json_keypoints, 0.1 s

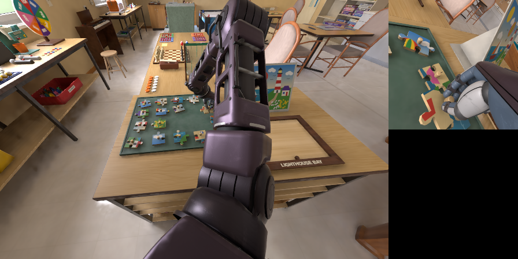R 301 -594 72, 1 0 -100, -41 -91 0, 5, tips 13 29 104, 20 46 105, 5 47 105, -9 34 51, -18 34 46. Base. Head -60 48. Camera 90 -72 509, 33 -58 -74, -87 -50 0
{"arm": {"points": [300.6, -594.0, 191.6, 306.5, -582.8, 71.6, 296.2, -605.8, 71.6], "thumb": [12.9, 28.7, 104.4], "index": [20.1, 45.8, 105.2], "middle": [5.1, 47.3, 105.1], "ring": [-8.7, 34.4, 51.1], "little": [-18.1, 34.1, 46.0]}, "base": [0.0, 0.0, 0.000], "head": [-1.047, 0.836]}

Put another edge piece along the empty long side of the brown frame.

{"arm": {"points": [232.0, -587.6, 194.1, 236.5, -578.7, 74.1, 228.2, -596.9, 74.1], "thumb": [12.9, 32.9, 103.4], "index": [19.2, 44.8, 105.0], "middle": [5.0, 44.5, 103.8], "ring": [-8.8, 34.6, 51.0], "little": [-17.8, 34.1, 45.9]}, "base": [0.1, -0.1, 0.000]}
